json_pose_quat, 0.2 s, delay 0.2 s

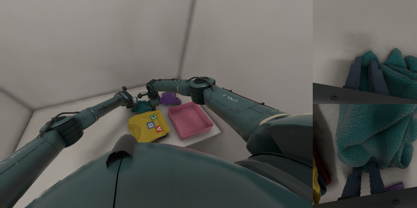R 568 -111 796, 1 0 -100, 100 10 1, 15. L 631 40 801, 48 -6 -88, -13 -99 0, 15. Base. Head -14 50. Camera 102 -18 1400, 62 -16 -77, -24 -97 0
{"right": {"position": [0.568, -0.111, 0.796], "rotation": [0.003, 0.672, 0.740, 0.004], "gripper": 0.015}, "left": {"position": [0.631, 0.040, 0.801], "rotation": [0.016, 0.967, -0.062, 0.247], "gripper": 0.015}, "base": [0.000, 0.000, 0.000], "head": [-0.245, 0.873]}

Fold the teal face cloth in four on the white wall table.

{"right": {"position": [0.573, -0.112, 0.792], "rotation": [0.002, 0.672, 0.740, 0.005], "gripper": 0.007}, "left": {"position": [0.630, 0.036, 0.797], "rotation": [0.014, 0.967, -0.064, 0.247], "gripper": 0.007}}
